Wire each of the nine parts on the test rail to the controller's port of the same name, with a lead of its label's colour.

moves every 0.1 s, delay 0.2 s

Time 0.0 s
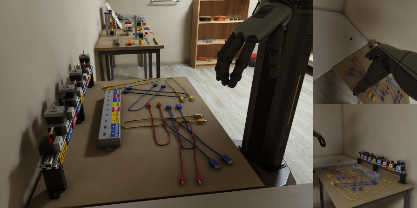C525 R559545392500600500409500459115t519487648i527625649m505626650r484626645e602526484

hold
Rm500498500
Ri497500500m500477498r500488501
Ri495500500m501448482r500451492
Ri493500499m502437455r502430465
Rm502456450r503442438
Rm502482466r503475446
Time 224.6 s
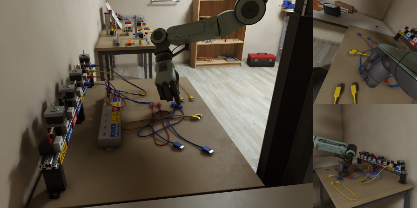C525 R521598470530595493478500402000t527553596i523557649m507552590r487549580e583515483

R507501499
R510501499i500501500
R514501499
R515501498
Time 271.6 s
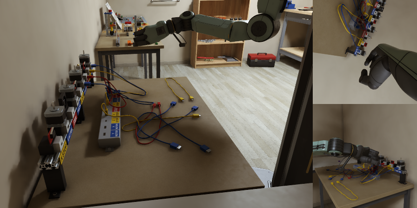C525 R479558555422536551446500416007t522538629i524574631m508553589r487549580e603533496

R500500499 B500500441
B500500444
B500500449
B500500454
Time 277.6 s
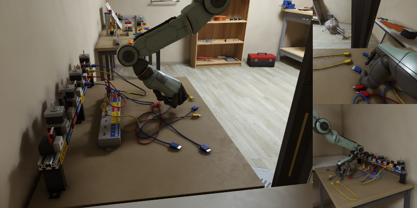C525 R516600471516592536591500459012t522535629i523578631m508553589r487549580e548506478

R504512504
R503508500
R504503498
R505500498
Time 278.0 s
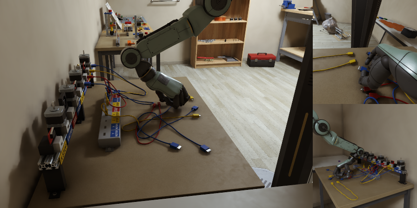C525 R518604475518592535590499457012t522535629i523578631m508553589r487549580e550508481

R505499498
R502501497
R498503497t500502500i500498500
R496503497t500505500i501495500
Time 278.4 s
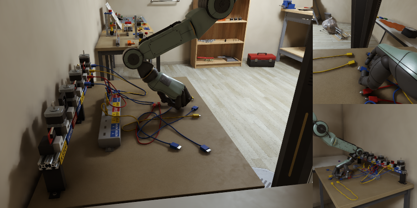C525 R520604474517592535590499457012t522535629i523578631m508553589r487549580e552510481

R498503498i501495500
Ri501495500
R500500500t500499500i500495500
Rt500500499i500496498r500500499
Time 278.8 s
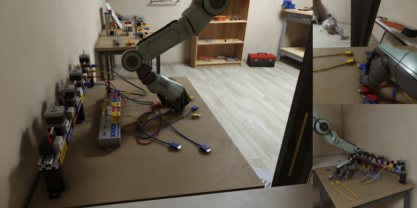C525 R519605473518592535590499457006t522539629i524574631m508553589r487549580e549507480

Rt501510495i502489494m500500497r500500497
Rt503519490i504483489m500500496r500500496
Rt503521489i504482488m500500496
Rt503522489i505479488m500500496r500500497
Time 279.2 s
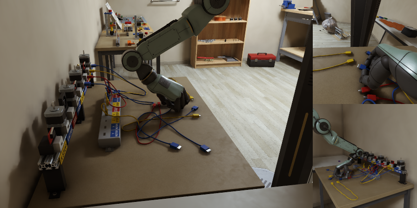C525 R519605473517592535590499457004t522539628i524571630m508553588r487549578e548507479

Ri504479488m500500496r500500497
R500500500m500500496r500500497
Rm500500496r500501497
hold
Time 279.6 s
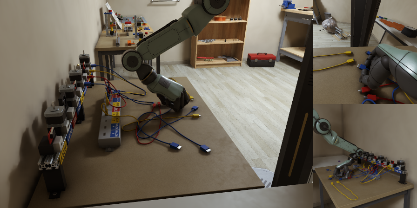C525 R519605473517592535590499457004t523539628i525571631m508553582r487549574e548507480

Rt503522488m500500497r500501497
hold
Ri503479486m500501497r500501497
R500499500
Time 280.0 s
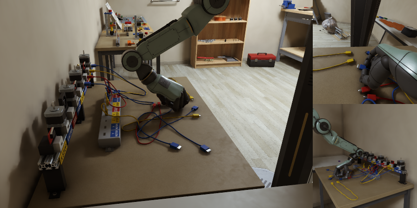C525 R519605473517592535590499457003t522540628i526571631m508553578r487550570e548506479

R497496498499502501500
R495491494498503503500
R491485490497505505500
R488482486496507507500
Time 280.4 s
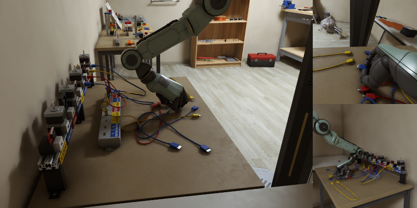C525 R518604472517593533589500455004t522539628i525571631m508554576r487551568e549507480

R484480481493509509500
R482480478490510511500
R481479477489510513500
R483479477488510515500
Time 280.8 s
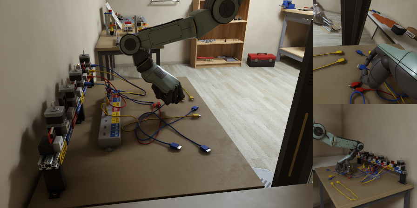C525 R512596464508597524583506445004t522539628i525571631m508554576r487551568e557514482

R485478477488510516500
R485476476487510518500
R485475475486510519500
R486474474485510520500
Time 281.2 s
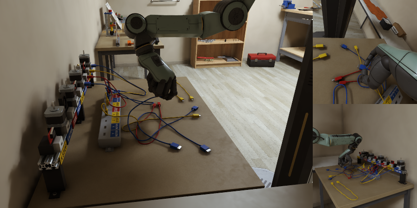C525 R503586453488599506571513431004t522539628i525571631m508554576r487551568e567520485

R486473474485511520500
R486473474485511521500
R486473474485511521500
R487476476486510519500
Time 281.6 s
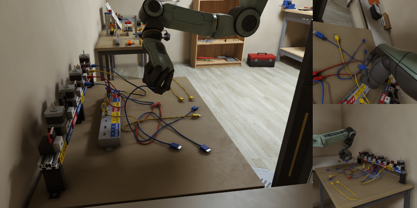C525 R496574441459591490555516418004t522539628i525571631m508554576r487551568e580527488

R489480479488508516500
R491485484491506512500
R494490489493504509500
R496495494496502505500
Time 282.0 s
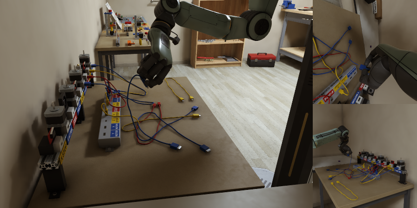C525 R490563430436575482539511409004t522539628i525571631m508554576r487551568e591530490

R499499498
hold
hold
hold
R500504501e501504500
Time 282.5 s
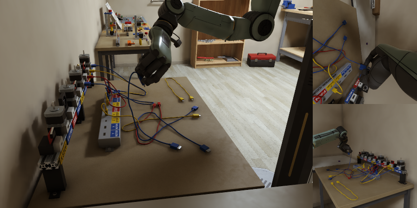C525 R488561428431570480536509407004t522539628i525571631m508554576r487551568e594531490

R500511501e501511500
R500519500e501518500
R500524500e501521500
R500525500e502521500
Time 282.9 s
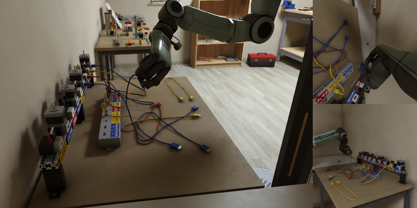C525 R488564428431570480536509407004t522539628i525571631m508554576r487551568e594533490

R500522500e501520500
R500517500e500520500
R500509500e499517500
hold
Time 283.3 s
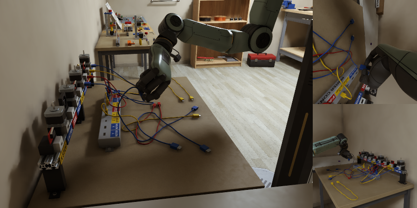C525 R488575428431570480536509407004t522539628i525571631m508554576r487551568e594542490

R500500500
hold
Rt504522489r500501499
hold
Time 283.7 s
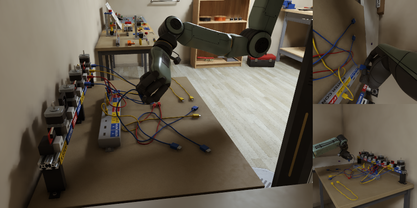C525 R488576428431570480536509407004t522539628i525571631m508554576r487551568e594546490

R498501498499501501500
R493502495497502503500
R487504489495503506500
R480505484493505508500
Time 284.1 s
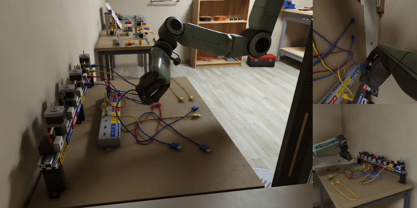C525 R487576427430569480535508407004t522539628i525571631m508554576r487552567e594546490

R473506479491507511500
R467508473489508514500
R465510473489508514500
R467512476490508512500
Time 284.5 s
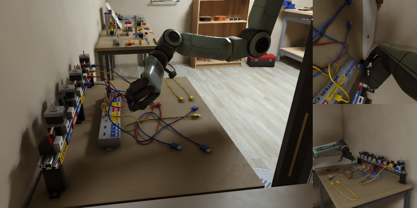C525 R477578419420556479526501403004t522539628i525571631m508554576r487552567e593546489

R473514482493506509500
R480515489496504505500
R487512494498502503500
R493507497
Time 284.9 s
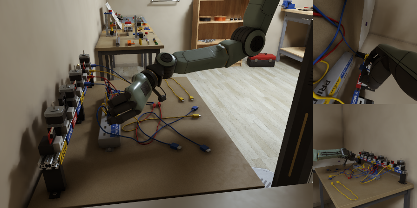C525 R463583410411541482516492402004t522539628i525571631m508554576r487552567e586544484

R497504499
hold
hold
hold
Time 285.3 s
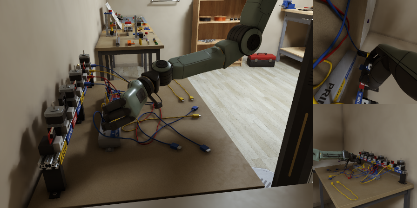C525 R460586409410539482515491402004t522539628i525571631m508554576r487552567e582542482

R500500500
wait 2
R500504500500501500500
R500507501501501500500
R500507501
R500505500
R500504500
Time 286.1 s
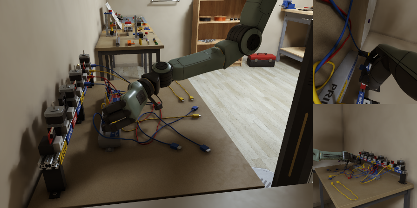C525 R460588409410539483515492401004t522539628i525571631m508554576r487552567e581542482

R500502500
R500502500
R499502500
R499502499
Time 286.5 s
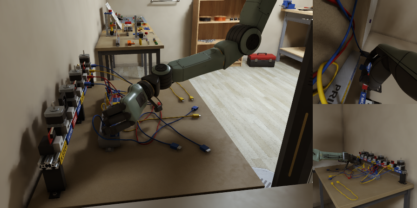C525 R460590409409539483515492401004t522539628i525571631m508554576r487552567e581542482

R499502499
R500503499
R500504500
R500505500
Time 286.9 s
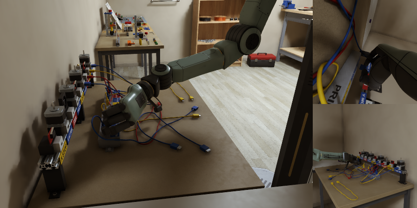C525 R460590409409539483515492401004t522539628i525571631m508554576r487552567e580541481

R500505500
hold
hold
R500504500
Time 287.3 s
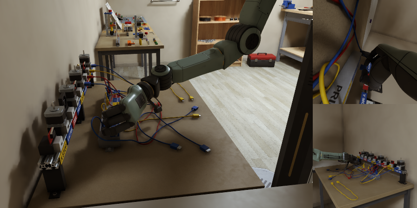C525 R459591409409539483515492401004t521540628i525571631m508554576r487552567e580541481

hold
hold
Rt506521489
hold
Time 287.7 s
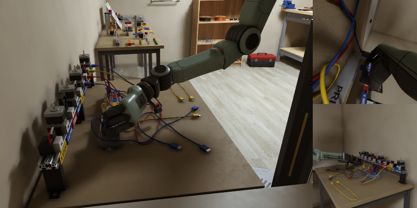C525 R460591409409539483515492401004t521540628i525571631m508554576r487552567e580541481

hold
R501504500
R501506501
R501507501
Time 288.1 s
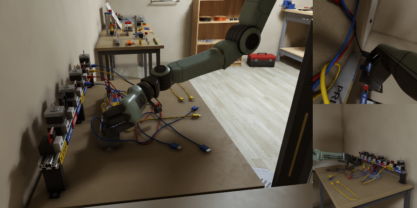C525 R459591409409539484515492401004t522539628i525571631m508554576r487552567e580541481

R501509501
R501509501
R501507501
R501506501
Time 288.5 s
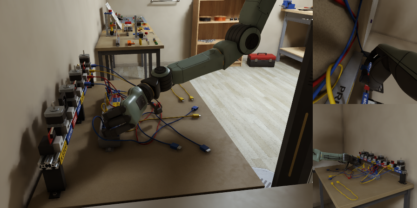C525 R460592409409539483515492401004t522539628i524571631m508554576r487552567e580541481

hold
hold
R501505499
R502504498
R502504497
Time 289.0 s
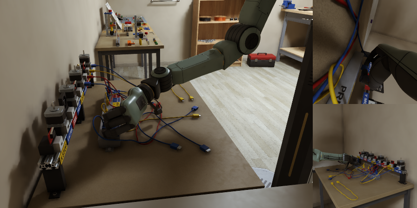C525 R460592409409539483515492401004t522539628i524571631m508554576r487552567e579541481

R501504497
R502505497
R502506497
R501507497
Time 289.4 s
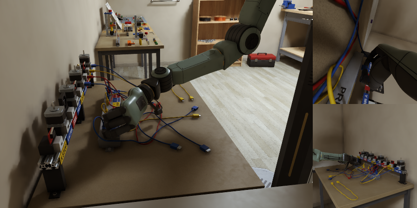C525 R460592409409539484514492401004t521539628i524571631m508554576r487552567e580541481

R501508498
hold
hold
R501503498t505516494i503484490
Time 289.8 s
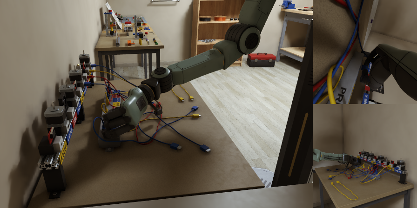C525 R460593409409539484514492401004t521539628i524571631m508554576r487552567e579541481

R501500498t502506498i501494497
R500499498t500499500i501500500
R500498497i500501500
R500492499502501500500t500499500
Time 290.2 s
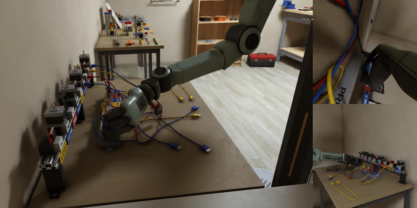C525 R460593409410539484514492401004t521539628i524571631m508554576r487552567e580541481

R500487500504501501500i499501500
R500487501504501502500t500497500i500503500
R501491502504502501500t500497500i500504500m500500501r500500501
Rt501499500i500504499m500499506r500498506
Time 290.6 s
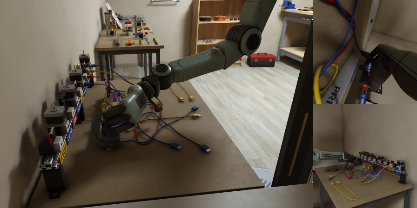C525 R460590408409539486514496401007t521537628i524572631m508554576r487552567e581542481

Rm500498509
R500500500m500498509r500499506
R500499500m500500507r500499506
Rr500499506
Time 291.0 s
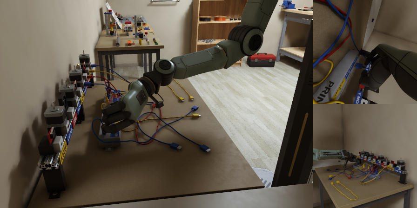C525 R460587409409539489512499401010t521535628i524577630m508552581r487550572e582542481

Rt501501501m500501503r500499504
hold
R500501499
R500501498t500501500i500499500r500500501
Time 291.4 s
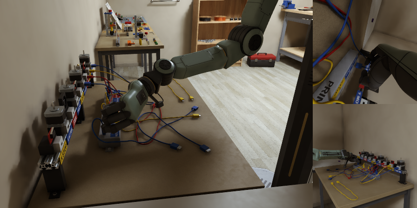C525 R460587409409539489512499401010t522536628i524577630m508552589r487549579e582542481

Rt500504500i500496501
hold
R500500500i500495500
Ri501494500
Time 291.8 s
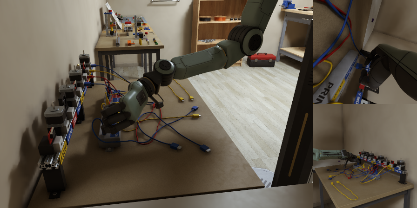C525 R460587408409539489512499401007t522538629i524576631m508553589r487549580e582542481

Rt500501500i501494500
Rt500503500i501495500
Rt500504500i501494500
Rt500504500
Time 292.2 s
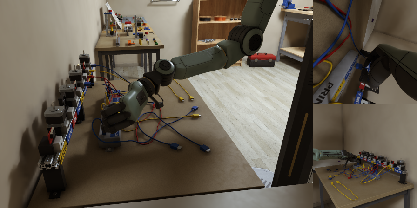C525 R460587408409539489512499401001t522541629i525568631m508553589r487549580e582542481

Rt500504500
Rt500504500
R501502500t500500499i500499499
R501504500t500504497i500495497m500500499r500500499
